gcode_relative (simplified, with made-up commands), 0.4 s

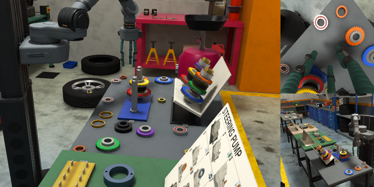R 475 190 98, 0 -1 -100, 35 94 -1, 56. Base. Camera 216 -1430 583, 18 91 -38, 98 -19 2

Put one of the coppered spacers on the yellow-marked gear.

G91 G1 X-6.1 Y78.0 Z-46.2
